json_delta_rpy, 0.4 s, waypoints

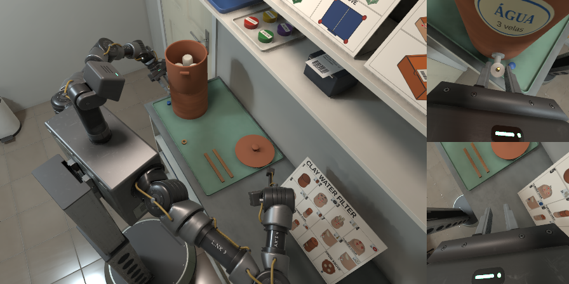R 366 -412 258, 30 40 -87, 80 -59 0, 26. L 628 407 81, 8 -64 -76, -99 -13 0, 29. Base. Camera -137 -631 1317, 43 39 -81, 68 -73 1

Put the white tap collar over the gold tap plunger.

{"right": {"position": {"x": 0.6, "y": 0.6, "z": 0.0}}, "left": {"position": {"x": 1.0, "y": -0.1, "z": -3.1}, "rotation": {"roll": 0.2, "pitch": 0.0, "yaw": -6.0}, "grip": 0.21}}
